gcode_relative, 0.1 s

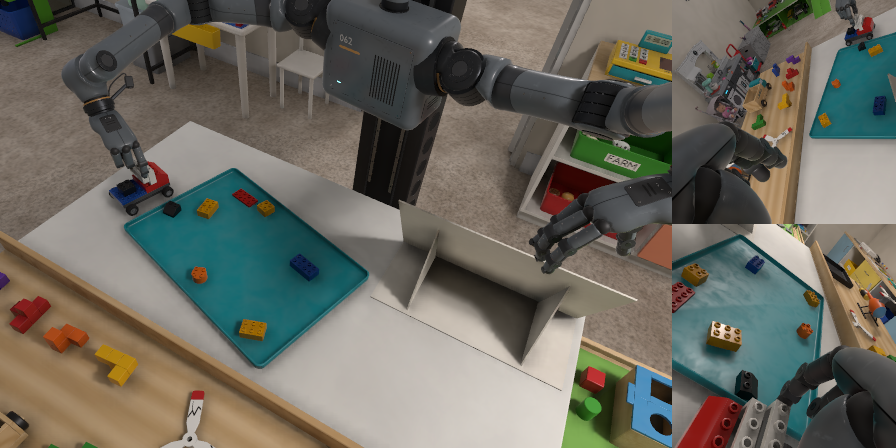R 569 -353 862, 0 2 -100, 25 97 2, 38, tips 17 9 124, 27 82 125, 6 45 63, -14 43 56. L 462 560 1161, -1 0 -100, -62 78 0, 96, tips 17 13 122, 29 -106 123, 6 -107 125, -18 -107 121. Base. Camera 1008 502 1607, -59 -36 -72, -59 80 8

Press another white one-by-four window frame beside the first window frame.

T1 G91 G1 X-0.5 Y-0.1 Z-2.3 A0.0 B0.0 C0.0 S22.4
